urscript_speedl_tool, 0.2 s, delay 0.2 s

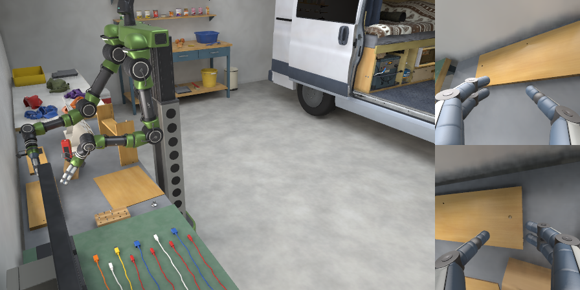R -1008 968 1687, 12 97 -23, -47 26 84, 60, tips 0 -39 146, 12 38 147, -12 38 146. L -793 936 1539, -43 67 -60, -36 48 80, 60, tips 0 40 146, 12 -37 147, -12 -38 147. Base. Camera 1045, 0 43 90, 100 1 0

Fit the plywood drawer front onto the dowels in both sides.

speedl(in_tool([0.000, 0.000, 0.000, 0.00, 0.00, 0.00]), a=5) # right
rq_move(133) # right
set_thumb([0.000, 0.000, 0.000]) # right
set_index([0.000, 0.000, 0.000]) # right
set_middle([0.000, 0.000, 0.000]) # right
speedl(in_tool([0.040, -0.051, 0.086, 0.10, 0.43, 0.98]), a=5) # left
rq_move(132) # left
set_thumb([0.000, 0.000, 0.000]) # left
set_index([0.000, 0.000, 0.000]) # left
set_middle([0.000, 0.000, 0.000]) # left
set_base([0.000, 0.000, 0.00])
